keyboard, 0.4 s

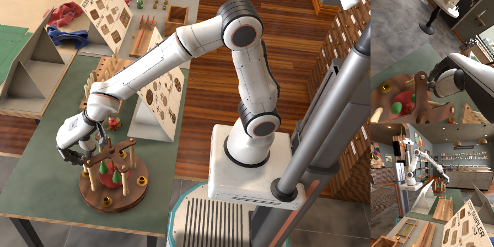R -261 930 661, 14 99 8, -98 15 -12, 2, tips 23 57 176, 30 80 175, 6 79 172, -14 57 94, -30 56 85. Base. Camera 1059, 6 74 67, 100 -9 0

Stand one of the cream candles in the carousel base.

> f10 s1 x2
